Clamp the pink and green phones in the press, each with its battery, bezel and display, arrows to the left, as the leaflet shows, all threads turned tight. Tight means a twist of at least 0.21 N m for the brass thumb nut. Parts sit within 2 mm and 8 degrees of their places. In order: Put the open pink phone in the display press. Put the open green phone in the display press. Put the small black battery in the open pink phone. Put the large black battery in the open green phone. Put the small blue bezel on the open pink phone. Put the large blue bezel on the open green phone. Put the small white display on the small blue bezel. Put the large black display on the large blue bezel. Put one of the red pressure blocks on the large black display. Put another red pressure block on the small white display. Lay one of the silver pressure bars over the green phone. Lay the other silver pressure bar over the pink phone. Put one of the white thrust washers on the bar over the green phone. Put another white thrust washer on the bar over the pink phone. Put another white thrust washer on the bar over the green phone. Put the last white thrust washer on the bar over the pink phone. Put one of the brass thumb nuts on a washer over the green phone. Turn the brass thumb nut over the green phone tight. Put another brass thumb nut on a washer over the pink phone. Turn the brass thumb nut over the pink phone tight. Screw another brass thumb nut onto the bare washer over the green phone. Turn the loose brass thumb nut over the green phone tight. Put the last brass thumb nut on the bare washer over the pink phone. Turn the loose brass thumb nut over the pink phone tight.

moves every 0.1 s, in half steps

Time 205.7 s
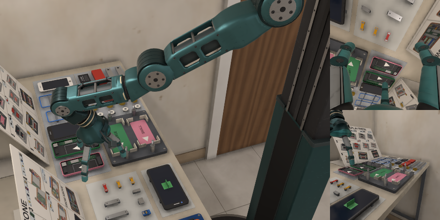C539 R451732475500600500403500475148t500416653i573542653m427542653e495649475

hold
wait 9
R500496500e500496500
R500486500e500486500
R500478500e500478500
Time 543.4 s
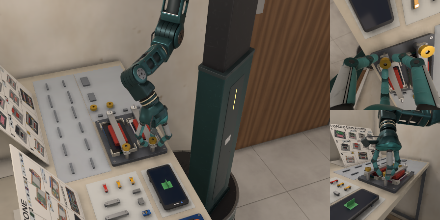C539 R494741506500600500412500547039t500472652i524514653m475514652e506677574

Rt500502500i497499500m502499500
Rt500504500i496497500m504497500
Rt500504500
Rt500504500i495497500m504497500
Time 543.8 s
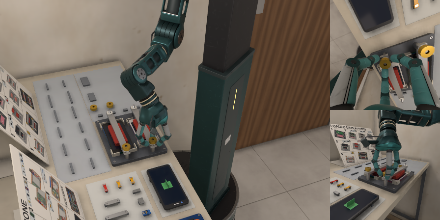C539 R494741506500600500412500547031t500476652i520512653m479512653e506677574

Rt500504500i495497500m504497500
Rt500504500m504497500
Rt500504500i499500500m505497500
Rt500502500m501500499
Rt500508496i487492493m512493493
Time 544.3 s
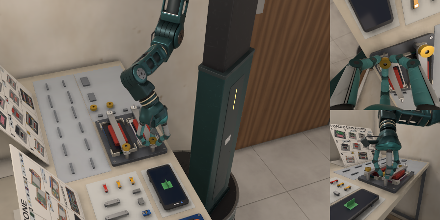C539 R494741506500600500412500547024t500480653i518511653m482510653e506677574

Rt500516492i477487486m521488487
Rt500517491i476486485m522487486
Ri477487486m521488487
hold
Ri478487487
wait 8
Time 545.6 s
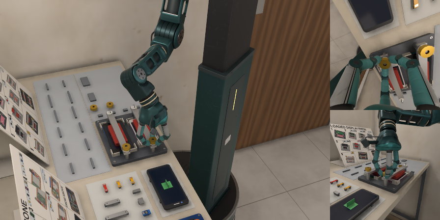C539 R494741506500600500412500547020t500481652i516509652m484509651e506677574

R502498501500506500500
R502498501500528500500
R502498501500552500500
R500498500499572502500t500519490i475485484m524486485
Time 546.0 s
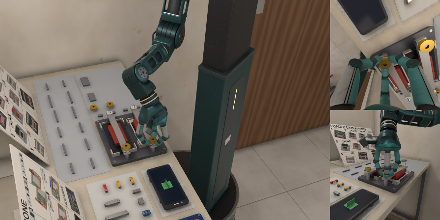C539 R494741506500600500423500563020t500482652i517510652m484509651e508678577

R500498500499586502500t500521489i472483481m526485483
R499500502500592500500t500523487i469481477m527484481
R499500502500590500500
R502500504500570500500m530483479
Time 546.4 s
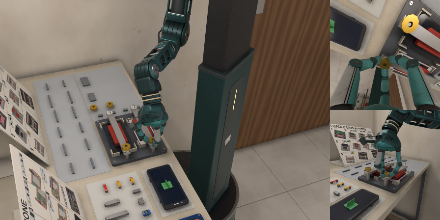C539 R494741506500600501475499597020t500481652i515509652m484509652e513681585

R503500500497546500500i472483479
R501500496499524502500t500525486i472483480m527484481
hold
R498500499500504500500i471482479
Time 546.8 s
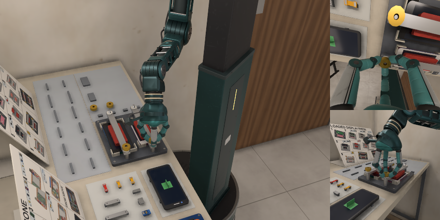C539 R495741506500600500495500600019t500482651i517510652m485508651e514681587

Ri470481478
R497500500t500518491i476485485m521488487
Rt500506497i491495496m508496496
Rt500499500i500500501m499500500
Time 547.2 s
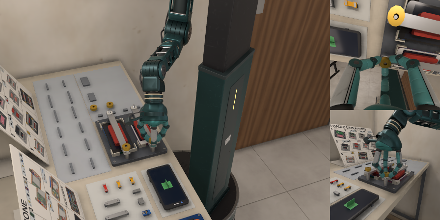C539 R495741506500600499496501600020t500481651i517510652m485509652e514681587

Rt500499500i501500500
Rt500498500i501501500m499501500
Ri502501499m499501499
Rt500494500i505503500m495503500
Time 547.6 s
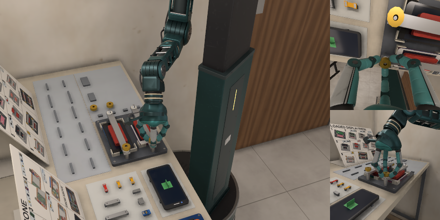C539 R494741506500600499497501600026t500479652i519511653m482510652e514681587

Rt500493500i505503500m493504500
Rt500495501
hold
hold
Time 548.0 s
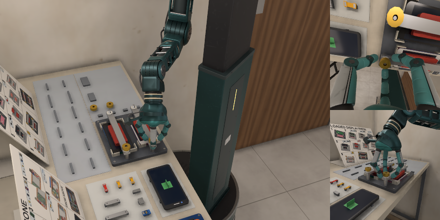C539 R494741506500600499497501600039t500472653i524514653m476514652e514681587

hold
R498480506
R492462514502496501500
R472468537500488500500
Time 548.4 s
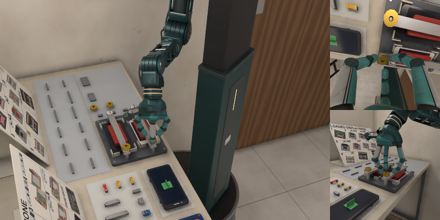C539 R493736508500600500494500600039t500473653i524514653m475514652e514682588

R453488565500478500500
R437498590500472500500
R429500601500468500500
R427500607503466500500
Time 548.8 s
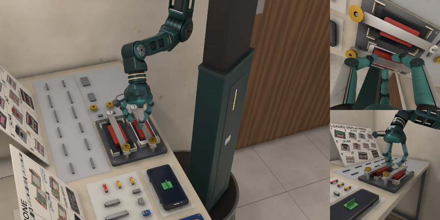C539 R479735528500600499473501596039t500473653i524514653m475514652e515683596

R427500607503464500500
R425500606502464501500
R424502608502466501500
R424504608503466500500
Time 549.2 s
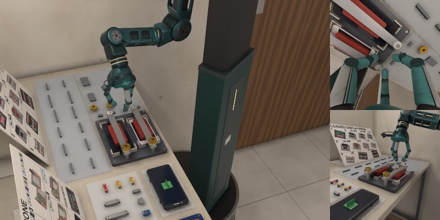C539 R463735551500600499450501586039t500473653i524514653m475514652e513683599

R426508605503466500500
R437528590503470500500
R450550570504478501500
R472556541504488501500
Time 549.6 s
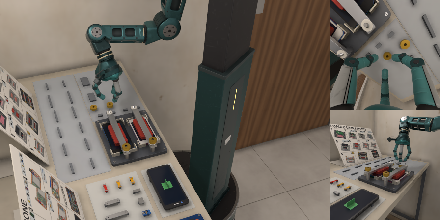C539 R451743568500600499434501575039t500473653i524514653m475514652e504682598

R488548516
R498528503
R500510500
hold
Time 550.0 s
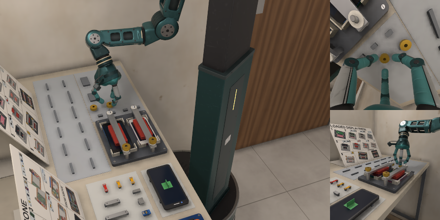C539 R451748569500600500433500575039t500473653i524514653m475514652e502681598

hold
hold
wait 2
R500504500
R500510500
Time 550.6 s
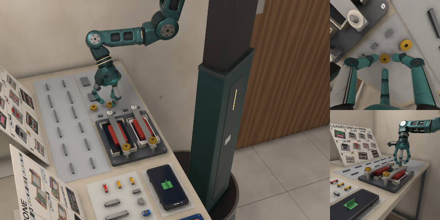C539 R451748569500600500433500575039t500473653i524514653m475514652e502681598

R500520500
R500526500
R502522501
R500514500
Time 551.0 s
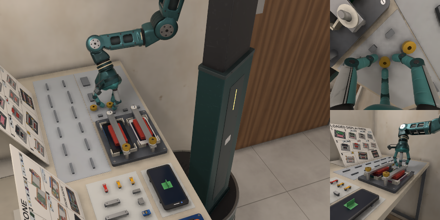C539 R451753569500600500434500575039t500473653i524514653m475514652e502681598

hold
hold
Rt500503500i498499500m502499500
Rt500505500i496498500m503498500
hold
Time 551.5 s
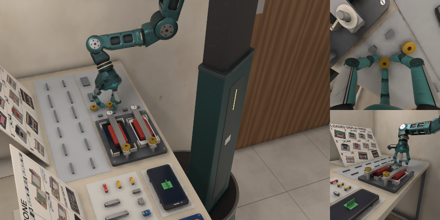C539 R451753569500600500433500575035t500475652i522513652m477513652e501681598

Rt500505500i496498500m503498500
Rt500505500i496498500m503498500
Rt500505500i496498500m503498500
Rt500505500i496498500m504498500
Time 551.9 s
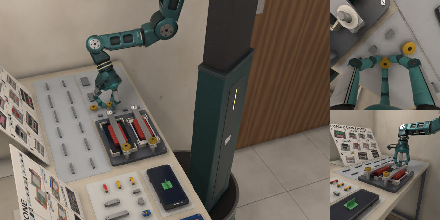C539 R451753569500600500433500575026t500480653i518511652m480511652e501681598

Rt500499500i501500500
Rt500501499i499499499m501500500
Rt500506498i493496497m505497498
R502504501t500510496i488493495m510494495
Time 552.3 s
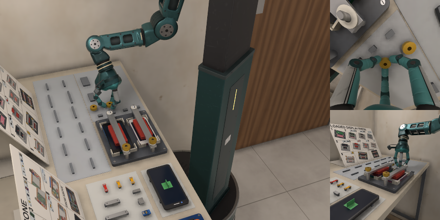C539 R451753569500600500434500575023t500481652i517510652m482511652e501681598

Rt500512495i486492493m513493493
hold
Rm512493494
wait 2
R502494501
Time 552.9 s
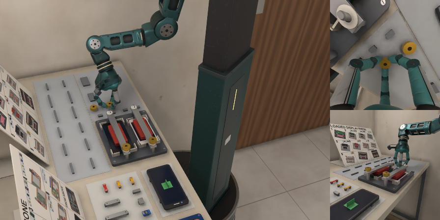C539 R451753569500600500433500575022t500482652i517510652m483510651e501681598

R502480501
R500452497500498500500
R501432488
R504430461
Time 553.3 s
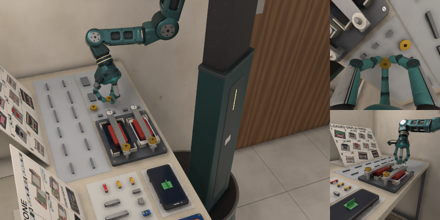C539 R451744568500600500433500574021t500482652i517510652m483510651e503681598

R509444432
R510466407
R509488402
R507498425
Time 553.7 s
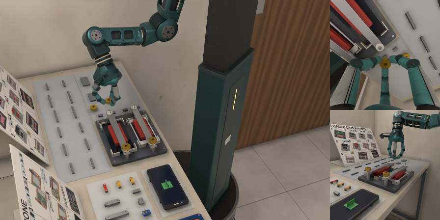C539 R453736551500600501433499574021t500482652i517510652m483510651e500680593

R504500458
R502500484
hold
R500500500
